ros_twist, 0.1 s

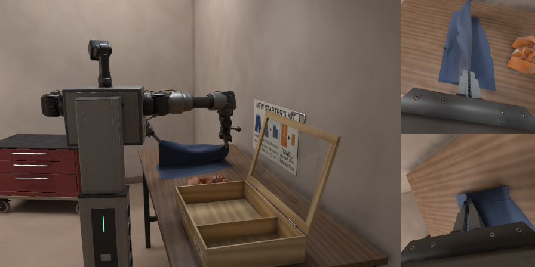R 575 -653 127, 46 -10 -88, -88 -16 -44, 6. L 433 -227 203, 19 -63 -75, -98 -18 -10, 3. Base. Camera -1716 -353 717, 97 -6 -22, -6 -100 -1

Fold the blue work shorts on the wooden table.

right_twist: {linear: {x: -0.071, y: -0.013, z: -0.074}, angular: {x: 0.01, y: -0.11, z: 0.00}}
right_gripper: {position: 0.007}
left_twist: {linear: {x: -0.120, y: -0.030, z: -0.123}, angular: {x: 0.01, y: -0.11, z: -0.01}}
left_gripper: {position: 0.002}
cmd_vel: {linear: {x: 0.000, y: 0.000}, angular: {z: 0.00}}
